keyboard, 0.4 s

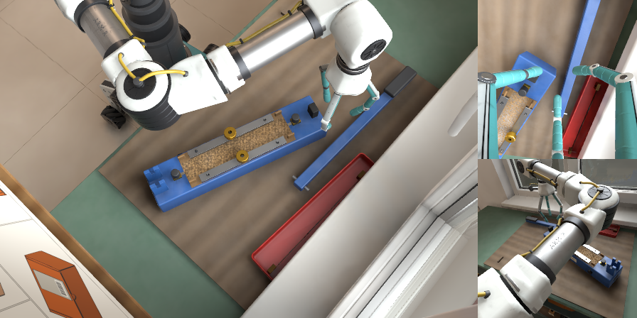R 164 1011 496, -1 100 1, 47 1 -88, 57, tips 0 -35 199, 31 17 199, -30 17 200. Base. Camera 1136, -4 93 36, 100 5 0

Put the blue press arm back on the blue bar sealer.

> d53 f40 w7 q12
